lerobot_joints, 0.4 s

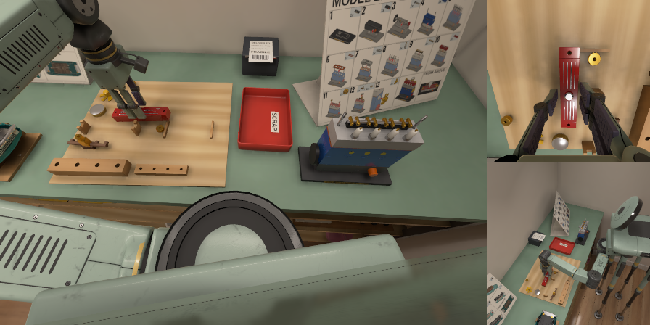R joints -82 107 82 102 71 94 77, 655 226 55, 0 -1 -100, -99 17 -1, 38. Torso joints 557. Base. Head -8 61. Camera 221 -9 448, 48 -7 -88, -15 -99 0
{"j1.pos": -81.7, "j2.pos": 107.0, "j3.pos": 82.0, "j4.pos": 102.5, "j5.pos": 71.5, "j6.pos": 93.5, "j7.pos": 76.9, "grip.pos": 32, "t1.pos": 556.9, "forward.pos": 0.0, "left.pos": 0.0, "turn_left.pos": 0.0, "pan.pos": -8.3, "tilt.pos": 61.2}

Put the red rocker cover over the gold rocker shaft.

{"j1.pos": -81.8, "j2.pos": 106.0, "j3.pos": 83.1, "j4.pos": 103.3, "j5.pos": 72.7, "j6.pos": 92.5, "j7.pos": 76.6, "grip.pos": 32, "t1.pos": 556.9, "forward.pos": 0.0, "left.pos": 0.1, "turn_left.pos": 0.0, "pan.pos": -8.4, "tilt.pos": 61.2}
